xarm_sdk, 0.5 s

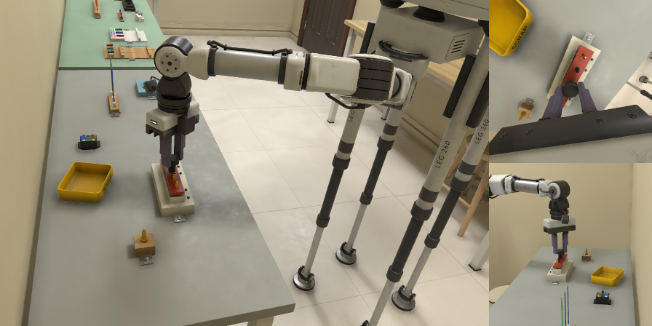R 830 -137 95, 0 0 -100, -96 -27 0, 28. Camera 1245 510 590, -59 -60 -54, -76 64 11
arm.set_servo_cartesian([829.9, -137.0, 94.9, 179.9, -0.1, -74.1])
arm.set_gripper_position(219)

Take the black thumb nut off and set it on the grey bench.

arm.set_servo_cartesian([829.6, -136.7, 93.8, 179.6, 0.2, -68.7])
arm.set_gripper_position(304)
